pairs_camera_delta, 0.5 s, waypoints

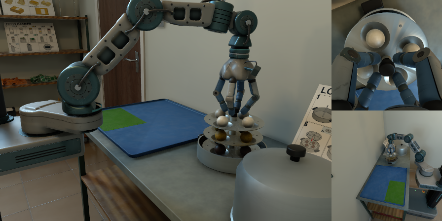R 222 -8 872, -1 96 29, -87 -15 47, 39, tips 0 -29 157, 29 0 157, 0 29 157, -29 0 158. Base. Camera 1243, 1 -96 -29

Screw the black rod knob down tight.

position x=+0 y=+0 z=+0 rotation rx=+0.0 ry=+0.1 rz=+0.0 grip=-15 thumb thumb_x=+0 thumb_y=+7 thumb_z=-1 index index_x=-8 index_y=+0 index_z=-1 middle middle_x=+0 middle_y=-11 middle_z=-1 ring ring_x=+11 ring_y=+0 ring_z=-2 | base forward=+0 left=+0 turn_left=+0.0
